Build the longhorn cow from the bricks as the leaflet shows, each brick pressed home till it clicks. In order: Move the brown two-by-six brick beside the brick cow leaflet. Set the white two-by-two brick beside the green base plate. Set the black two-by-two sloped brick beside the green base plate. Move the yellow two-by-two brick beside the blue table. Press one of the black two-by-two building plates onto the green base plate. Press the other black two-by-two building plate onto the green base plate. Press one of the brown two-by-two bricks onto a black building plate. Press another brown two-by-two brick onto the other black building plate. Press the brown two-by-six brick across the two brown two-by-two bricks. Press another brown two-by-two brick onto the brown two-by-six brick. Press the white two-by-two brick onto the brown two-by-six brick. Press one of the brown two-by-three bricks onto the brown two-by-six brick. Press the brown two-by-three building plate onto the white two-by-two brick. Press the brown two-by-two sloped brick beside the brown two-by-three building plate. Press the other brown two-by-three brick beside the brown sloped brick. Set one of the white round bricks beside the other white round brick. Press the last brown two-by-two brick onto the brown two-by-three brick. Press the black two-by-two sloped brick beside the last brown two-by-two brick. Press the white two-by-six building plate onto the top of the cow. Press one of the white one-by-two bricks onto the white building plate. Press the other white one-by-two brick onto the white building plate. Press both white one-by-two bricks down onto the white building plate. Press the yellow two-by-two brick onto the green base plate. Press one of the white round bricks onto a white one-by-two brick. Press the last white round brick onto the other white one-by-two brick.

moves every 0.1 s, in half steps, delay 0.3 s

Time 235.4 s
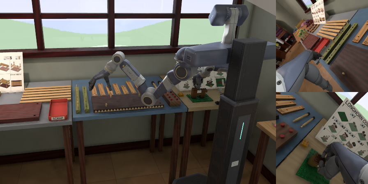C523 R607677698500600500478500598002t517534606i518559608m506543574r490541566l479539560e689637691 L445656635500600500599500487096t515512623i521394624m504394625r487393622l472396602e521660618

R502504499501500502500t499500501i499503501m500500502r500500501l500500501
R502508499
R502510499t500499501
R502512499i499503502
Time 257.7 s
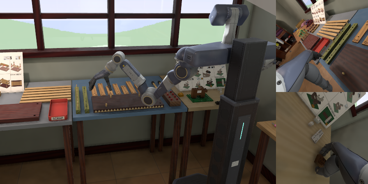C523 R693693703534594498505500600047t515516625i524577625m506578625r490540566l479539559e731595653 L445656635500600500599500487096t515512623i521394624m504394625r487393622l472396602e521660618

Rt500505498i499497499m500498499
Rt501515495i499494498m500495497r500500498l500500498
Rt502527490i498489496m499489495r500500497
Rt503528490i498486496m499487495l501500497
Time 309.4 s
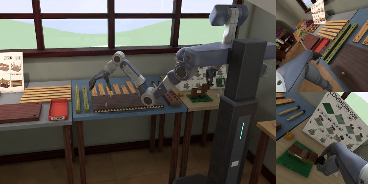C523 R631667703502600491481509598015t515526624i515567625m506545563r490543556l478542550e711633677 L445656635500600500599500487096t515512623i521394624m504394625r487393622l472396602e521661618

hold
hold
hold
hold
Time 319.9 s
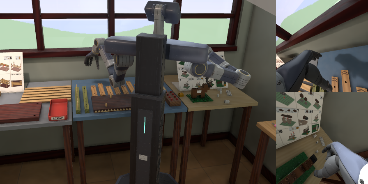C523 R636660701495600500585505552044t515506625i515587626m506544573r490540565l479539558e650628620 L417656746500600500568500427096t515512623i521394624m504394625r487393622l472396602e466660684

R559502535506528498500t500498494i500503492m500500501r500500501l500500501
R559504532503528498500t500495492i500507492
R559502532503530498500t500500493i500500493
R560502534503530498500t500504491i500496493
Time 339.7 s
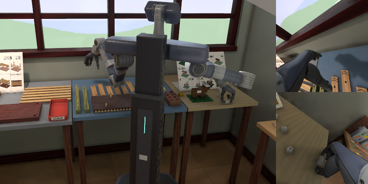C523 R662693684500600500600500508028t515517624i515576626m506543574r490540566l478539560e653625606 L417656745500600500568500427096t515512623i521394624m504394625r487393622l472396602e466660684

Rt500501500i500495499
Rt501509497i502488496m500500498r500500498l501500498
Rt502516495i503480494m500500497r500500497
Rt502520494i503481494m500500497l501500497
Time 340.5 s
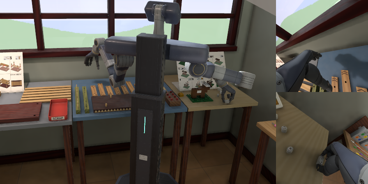C523 R662693684500600500600500508015t515525624i516566625m506543571r490540563l479539557e653625606 L417656746500600500568500427096t515512623i521394624m504394625r487393622l472396602e466660684

Rm500500497r500500497l500500498
R500496497
R500480497m500500497r499501498l500501498
R500458500
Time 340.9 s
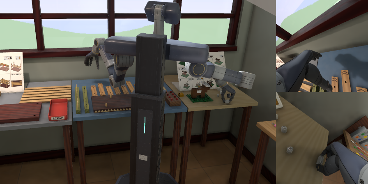C523 R662693684500600500600500508015t515525624i517566625m506544567r491540559l479539554e653625606 L417656745500600500568500427096t515512623i521394624m504394625r487393622l472396602e466660684

R496436501
R489422506t503520494m500501498r500501499l500501499e507460509
R477418516500498500500e505456526
R461420525e503462539
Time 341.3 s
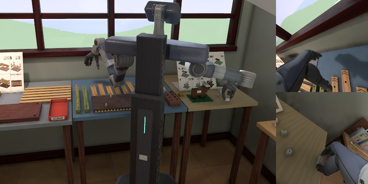C523 R662684684500600500600500508015t515525624i517566625m507544564r490540557l479540552e654622605 L417656745500600500568500427096t515512623i521394624m504394625r487393622l472396602e466660684

R446432535498496501500m500501500r500502499l500501499e498470555
R435444544498496501500e492478570
R427456550498496501500e487482577
R426464551498494501500e481486579
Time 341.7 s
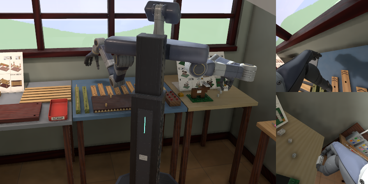C523 R654667689500600500600500510015t516526624i517566625m506545563r490542556l478541551e654613613 L417656745500600500568500427096t515512623i521394624m504394625r487393622l472396602e466661684

R424468552e476470580
R426468551501496502500e470442578
R432470546501496502500e468440566
R441478539500496500500e468468559
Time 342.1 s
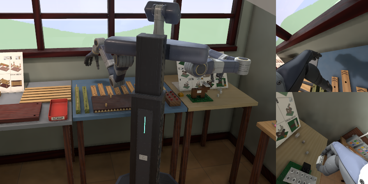C523 R637659701499600499599501513015t516526624i517566625m506545563r490543556l478542550e650608630 L417656746500600500568500427096t515512623i521394624m504394625r487393622l472396602e466661685

R457504529500496500500
R472526520
R486528508
R497520500
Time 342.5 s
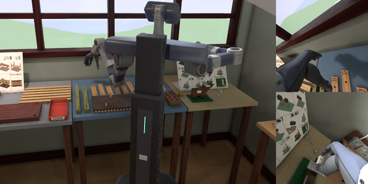C523 R624655710499600499599501516015t516526624i517566625m506545563r490543556l478542550e644601643 L417656746500600500568500427096t515512623i521394624m504394625r487393622l472396602e466660684

R500512497
R500506497
R500504497
hold
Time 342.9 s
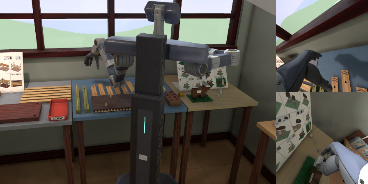C523 R622660712499600499599501517015t516526624i517566625m506545563r490543556l478542550e643604645 L417656746500600500568500427096t515512623i521394624m504394625r487393622l472396602e466661684

hold
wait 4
R499502498498496501500
R496506498497494500500
R498508497
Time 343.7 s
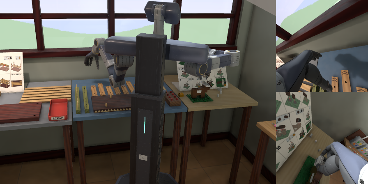C523 R622661712499600499599501517015t516526624i517566625m506545563r490543556l478542550e643604645 L417656746500600500568500427096t515512623i521394624m504394625r487393622l472396602e466661684

R500506497
hold
R502502496
R502502496
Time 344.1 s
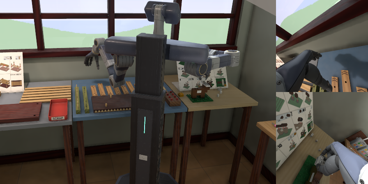C523 R622662712499600497598501519015t516526624i517566625m506545563r490543556l478542550e643605645 L417656746500600500568500427096t515512623i521394624m504394625r487393622l472396602e466661684

R500502497
R500502497
hold
hold
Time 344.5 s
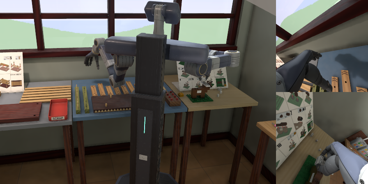C523 R622663711499600498598501519015t516526624i517566625m506545563r490543556l478542550e643605645 L417656746500600500568500427096t515512623i521394624m504394625r487393622l472396602e466661684

hold
hold
R500502497
R500506497
R500508497
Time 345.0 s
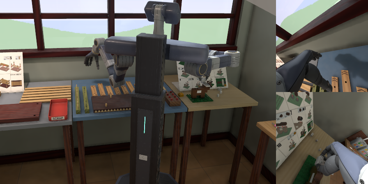C523 R622663711499600498598501519015t516526624i517566625m506545563r490543556l478542550e643605645 L417656746500600500568500427096t515512623i521394624m504394625r487393622l472396602e466661684

R502508499
hold
R500504497
R500504497
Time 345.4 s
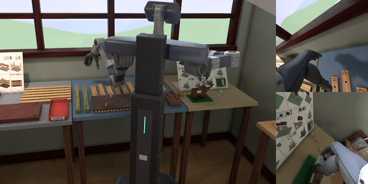C523 R622664711499600498598501519015t516526624i517566625m506545563r490543556l478542550e643606645 L417656745500600500568500427096t515512623i521394624m504394625r487393622l472396602e466661684

hold
hold
R500502497t503520495i501480494
R500498497t503515497i501485496
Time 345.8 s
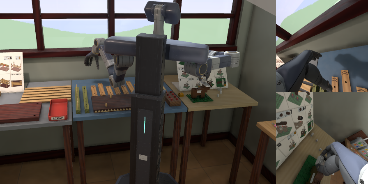C523 R622664711499600498598501519015t516526624i517566625m506545563r490543556l478542550e643606645 L417656745500600500568500427096t515512623i521394624m504394625r487393622l472396602e466661684

Rt501505499i501495499e500494500
Rt500499500i501501500
Rt500498500i501502500
Rt500497500i501503500
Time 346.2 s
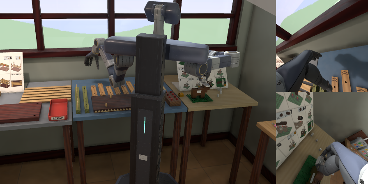C523 R622664711499600497598501519016t516525624i516567626m507545563r490543556l478542550e643605645 L417656746500600500568500427096t515512623i521394624m504394625r487393622l472396602e466660684

Rt500496500i501504500
Rt500496500i500505500m500499505r500498504l500498504
Rt499498500i499504500m500498507r500499504l500499503
Rt499499500m500498507r500498507l501498505
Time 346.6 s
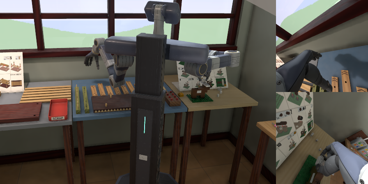C523 R622664711499600498598501519021t516522624i517570626m507545563r490543556l478542550e643605645 L417656746500600500568500427096t515512623i521394624m504394625r487393622l472396602e466660684

Ri499501500m500500506
R500496500m500500504r500500504l500500502
R502478499m500500503r500500502l500500502
R503458500r500500502
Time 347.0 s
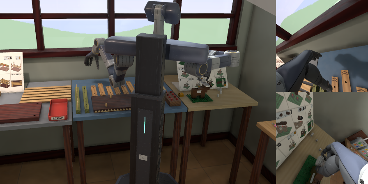C523 R622664711499600498598501519024t515519624i516574626m507543571r490540563l479539556e643605645 L417656746500600500568500427096t515512623i521394624m504394625r487393622l472396602e466660684

R516446508l500500502
R531452519t500499500i500501500r500500501l500500502e499472498
R549488533e498490501
R563528542502498499500e498510504
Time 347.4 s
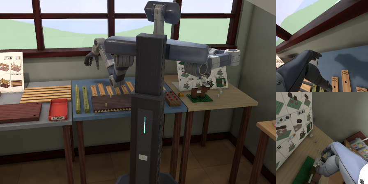C523 R624656713499600498598501519025t515519624i515574626m507543574r490540565l478540558e643602645 L417656746500600500568500427096t515512623i521394624m504394625r487393622l472396602e466660684

R569552545t500499500
R570558547t500499500i500501500
R573560547503498500500
R573562547t500499500i500502500
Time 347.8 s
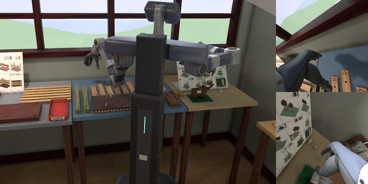C523 R637660722499600498598501520026t515518624i515575626m507543574r490540566l478540559e643603645 L417656746500600500568500427096t515512623i521394624m504394625r487393622l472396602e466661685

R570562547t500499500
R570560547503498498500e470532534
R563554542t500499500
R553544535
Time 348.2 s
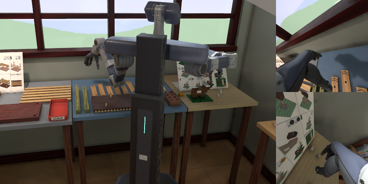C523 R652673733499600498598502521028t515517624i515577626m507543574r490540566l478540559e639611650 L417656745500600500568500427096t515512623i521394624m504394625r487393622l472396602e466661685

R536532523
R521520514
R511510507
hold
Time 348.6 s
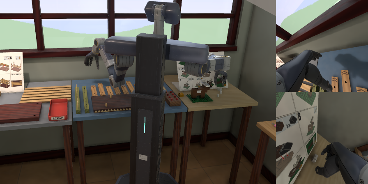C523 R664683741499600499598501522028t515517624i515577626m506543574r490540566l478540559e632617657 L417656746500600500568500427096t515512623i521394624m504394625r487393622l472396602e466661684

R500500497
hold
hold
R499512498502500499500
R500524500
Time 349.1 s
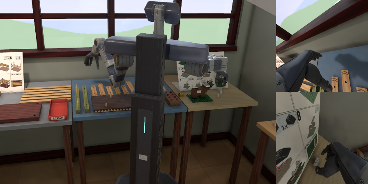C523 R666685742500600499598500522029t515517624i515577626m507543574r490540566l478540559e630618658 L417656745500600500568500427096t515512623i521394624m504394625r487393622l472396602e466661684

R500526500
R499522498
R499520498
R499516498
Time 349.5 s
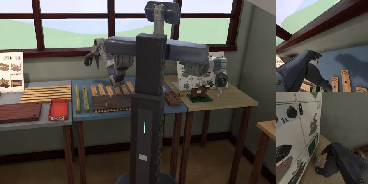C523 R666689742500600500598500522029t515517624i515577626m506543574r490540566l478540559e629620659 L417656746500600500568500427096t515512623i521394624m504394625r487393622l472396602e466661685

R499508496
hold
hold
Rt500504500i499495500
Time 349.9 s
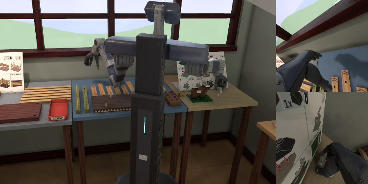C523 R666693742500600500598500522029t515517624i515577626m506543574r490540566l478540559e627622660 L417656746500600500568500427096t515512623i521394624m504394625r487393622l472396602e466661685

Rt500512500i500488500
Rt500512500i500487500
Rt500510500i500493500
Rt500502499i500495498
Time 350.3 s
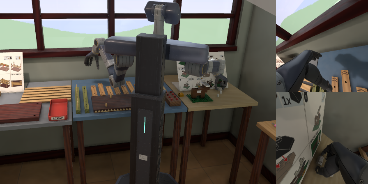C523 R666693742500600500598500522022t515521624i515572626m507543574r490540566l478540559e628622660 L417656746500600500568500427096t515512623i521394624m504394625r487393622l472396602e466661685

Rt501509497i502488496m500500498r500500499l501500499
Rt502516495i503480494m500500497r500500497l501500497
Rt502521494i503480494m500500497
Rm500500497r500500497
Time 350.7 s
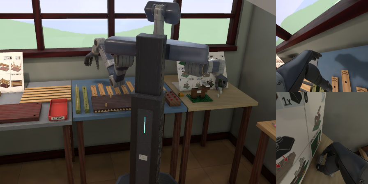C523 R666693742500600500598500522016t515524624i515567625m507543574r490540565l478540559e628622660 L417656746500600500568500427096t515512623i521394624m504394625r487393622l472396602e466661685

Rm500500497r500500497l500500498
Rm500500497l500500498
Rm500500497r500500497l500501498
hold
R499496498m500500497r500501497l500501498
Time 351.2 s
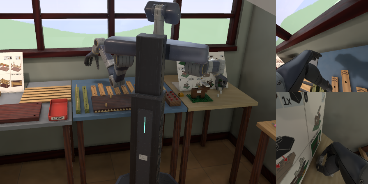C523 R666693742500600500598500522015t515525624i515566625m507543569r490540561l479540555e628622660 L417656746500600500568500427096t515512623i521394624m504394625r487393622l472396602e466661685

R499478498
R499456496
R498434491m500501498r499501499l500501498e522462485
R492420486501500502500e529454482
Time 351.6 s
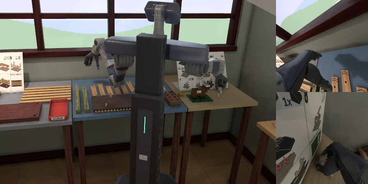C523 R666691743500600500598500522015t515525624i515566625m507543565r491541558l479541553e628622659 L417656746500600500568500427096t515512623i521394624m504394625r487393622l472396602e466661685

R479416471e540454466
R467420455m500501499r500501499e542456459
R454436439e543460451
R446454428
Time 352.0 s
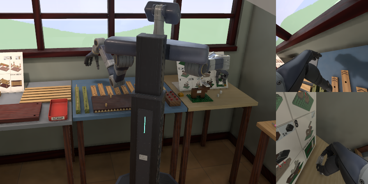C523 R663675739500600501598500522015t515525624i515566625m507544563r490542557l478542551e636612654 L417656746500600500568500427096t515512623i521394624m504394625r487393622l472396602e465661685

R441466422
R439468423
R440474420498502504500e522480457
R440474420e517482464
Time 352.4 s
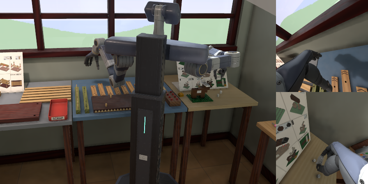C523 R652663725500600501598499522015t515525624i515566625m507545563r490543556l478542551e645605641 L417656745500600500568500427096t515512623i521394624m504394625r487393622l472396602e466661685

R440474420e514484466
R441474422e512486467
R444478429e509488475
R450484437e502478486
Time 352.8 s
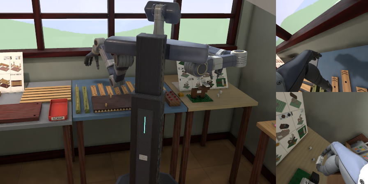C523 R639657707499600501598500521015t515525624i515566625m507545563r490543556l478542551e650601632 L417656745500600500568500427096t515512623i521394624m504394625r487393622l472396602e466660684

R462506451e499478493
R474526467e500492497
R486530483e498504504
R495524494e499514506
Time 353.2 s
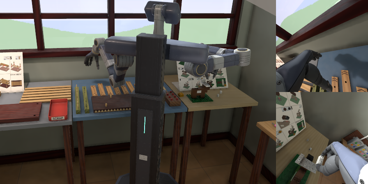C523 R628655694499600501598500521015t515525624i515566625m507545563r490543556l478542551e651596627 L417656745500600500568500427096t515512623i521394624m504394625r487393622l472396602e466660684

R499514498e501510502
R502506499
hold
R499500498
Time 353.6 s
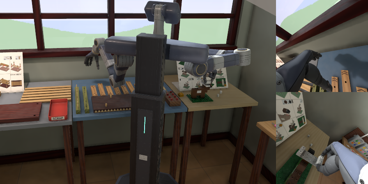C523 R626660692499600500598501521015t515525624i515566625m507545563r490543556l478542551e651598627 L417656746500600500568500427096t515512623i521394624m504394625r487393622l472396602e466661684

hold
hold
hold
hold
hold
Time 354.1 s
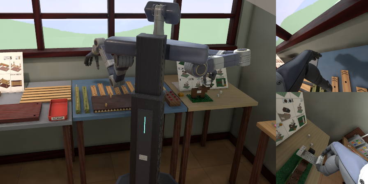C523 R626661692499600500598501521015t515525624i515566625m507545563r490543556l478542551e651598627 L417656746500600500568500427096t515512623i521394624m504394625r487393622l472396602e466661685

R499502498498502501500
R499506498
R499508498
R500506497499500498500
R500504497
R500502497
